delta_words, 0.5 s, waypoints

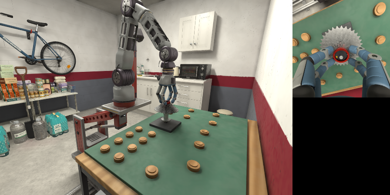R 118 197 719, 1 100 0, 83 -1 56, 36, tips 18 -26 147, 18 26 147, -18 26 147, -18 -25 147. Camera 359, 0 24 97, 100 -1 0

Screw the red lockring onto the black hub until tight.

R right 0 ccw 63 close 12t500505500i500492500m500491500r500505500
